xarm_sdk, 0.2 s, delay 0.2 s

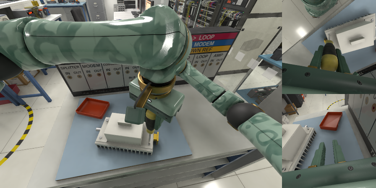R 568 -53 128, -8 88 -46, 100 10 0, 20. L 331 -61 218, 0 -1 -100, 73 68 0, 29. Base. Head -7 44. Camera 162 -10 491, 71 -9 -70, -12 -99 0
right.set_servo_cartesian([568.4, -53.1, 127.6, 179.7, -62.4, 95.8])
right.set_gripper_position(152)
left.set_servo_cartesian([331.1, -61.4, 218.2, -179.7, 0.4, 132.9])
left.set_gripper_position(222)
base.move(0.0, 0.0, 0.0)
head.move(-7.1, 44.1)

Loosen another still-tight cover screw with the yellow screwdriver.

right.set_servo_cartesian([568.7, -53.3, 128.3, 179.7, -62.4, 95.8])
left.set_servo_cartesian([330.7, -60.7, 216.8, -180.3, -0.4, 184.5])
left.set_gripper_position(0)
base.move(0.0, -0.1, 0.0)
